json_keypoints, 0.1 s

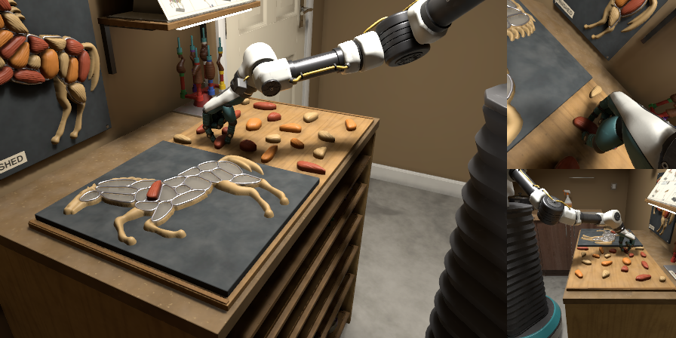R 400 -642 29, 0 0 -100, 79 -61 0, 11, tips 15 28 124, 15 64 125, 7 43 73, -10 40 65, -21 39 58. Base. Camera 684 309 471, -32 -82 -47, -93 37 -1
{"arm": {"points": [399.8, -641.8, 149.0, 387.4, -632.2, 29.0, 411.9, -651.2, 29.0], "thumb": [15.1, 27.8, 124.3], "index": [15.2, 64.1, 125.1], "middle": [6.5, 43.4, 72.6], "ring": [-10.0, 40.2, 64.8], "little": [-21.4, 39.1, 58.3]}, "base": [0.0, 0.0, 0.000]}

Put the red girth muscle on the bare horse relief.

{"arm": {"points": [400.1, -642.1, 154.1, 392.1, -635.8, 34.1, 408.0, -648.1, 34.1], "thumb": [16.1, 39.8, 121.3], "index": [17.2, 53.1, 122.1], "middle": [6.5, 43.5, 69.6], "ring": [-9.9, 40.2, 61.8], "little": [-20.4, 40.1, 55.3]}, "base": [0.2, -0.1, 0.000]}
